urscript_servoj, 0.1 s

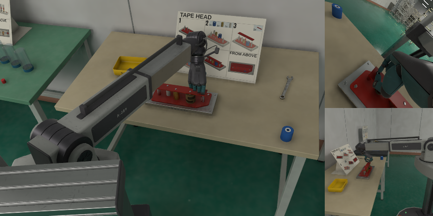R joints 36 83 252 -20 -112 146, 536 -437 84, 4 -3 -100, -100 8 -4, 0, tips 18 36 105, 19 57 104, 7 33 75, -8 29 68, -17 31 61. Torso joints 693. Base. Camera -508 -346 1058, 70 6 -71, -1 -100 -10
servoj([0.6220, 1.4549, 0.252, -0.3474, -1.9580, 2.5557])
rq_move(255)
set_thumb([0.018, 0.036, 0.105])
set_index([0.019, 0.057, 0.104])
set_middle([0.007, 0.033, 0.075])
set_ring([-0.008, 0.029, 0.068])
set_little([-0.017, 0.031, 0.061])
set_torso([0.693])
set_base([0.000, 0.000, 0.0000])

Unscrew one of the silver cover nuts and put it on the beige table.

set_thumb([0.018, 0.033, 0.105])
set_index([0.018, 0.060, 0.104])
set_ring([-0.008, 0.029, 0.069])
